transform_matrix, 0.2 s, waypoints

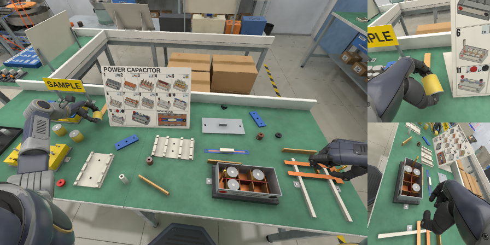R 332 -377 208, 0 0 -100, 41 91 0, 13, tips 17 27 106, 17 66 108, 6 44 74, -10 40 66, -22 40 59. L 587 513 63, 16 -44 -88, -94 -34 0, 45, tips 15 -15 124, 24 -75 125, 7 -75 125, -10 -42 56, -22 -41 51. Base. Head 6 50. Camera 109 9 647, 64 7 -77, 11 -99 0
right matrix: -0.910 0.414 0.002 0.332 0.414 0.910 0.000 -0.377 -0.002 0.000 -1.000 0.208; gripper: 0.013; thumb: 0.017 0.027 0.106; index: 0.017 0.066 0.108; middle: 0.006 0.044 0.074; ring: -0.010 0.040 0.066; little: -0.022 0.040 0.059
left matrix: 0.300 -0.940 0.163 0.587 -0.832 -0.341 -0.438 0.513 0.467 -0.004 -0.884 0.063; gripper: 0.045; thumb: 0.015 -0.015 0.124; index: 0.024 -0.075 0.125; middle: 0.007 -0.075 0.125; ring: -0.010 -0.042 0.056; little: -0.022 -0.041 0.051
base: 0.000 0.000 0.000
head: 0.110 0.874

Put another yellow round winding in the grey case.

right matrix: -0.910 0.414 0.001 0.332 0.414 0.910 0.001 -0.377 -0.001 0.001 -1.000 0.208; gripper: 0.012; thumb: 0.018 0.026 0.106; index: 0.018 0.066 0.107; ring: -0.010 0.040 0.065; little: -0.021 0.040 0.059
left matrix: -0.214 -0.977 0.024 0.548 -0.912 0.191 -0.362 0.500 0.349 -0.099 -0.932 0.071; gripper: 0.031; thumb: 0.017 -0.036 0.120; index: 0.023 -0.064 0.123; middle: 0.006 -0.064 0.122; little: -0.021 -0.041 0.051
